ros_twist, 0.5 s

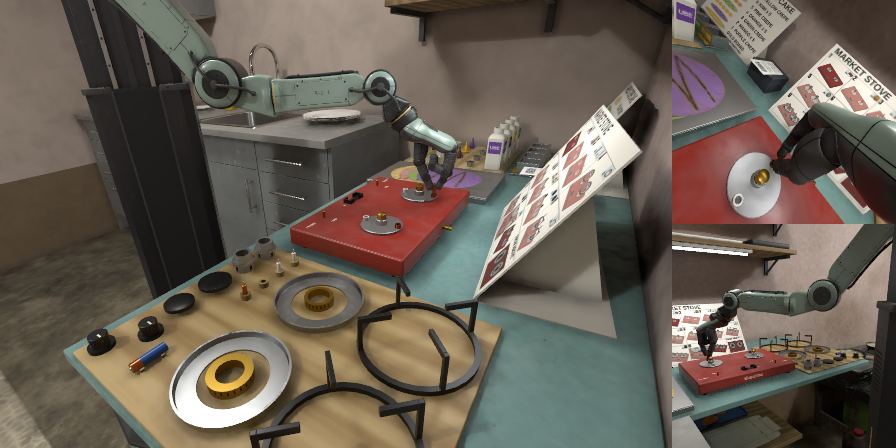R 287 685 91, 2 5 -100, 45 89 5, 0, tips 20 45 148, 22 67 150, 8 54 76, -14 51 68. Base. Camera 1005 258 373, -88 21 -43, 26 97 -4

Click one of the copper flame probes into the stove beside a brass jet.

twist: {linear: {x: 0.000, y: 0.000, z: -0.002}, angular: {x: 0.00, y: 0.00, z: 0.00}}
gripper: {position: 0.000}
thumb: {thumb_x: 0.000, thumb_y: 0.000, thumb_z: 0.000}
index: {index_x: 0.000, index_y: 0.000, index_z: 0.000}
middle: {middle_x: 0.000, middle_y: 0.000, middle_z: 0.000}
ring: {ring_x: 0.000, ring_y: 0.000, ring_z: 0.000}
cmd_vel: {linear: {x: 0.000, y: 0.000}, angular: {z: 0.000}}
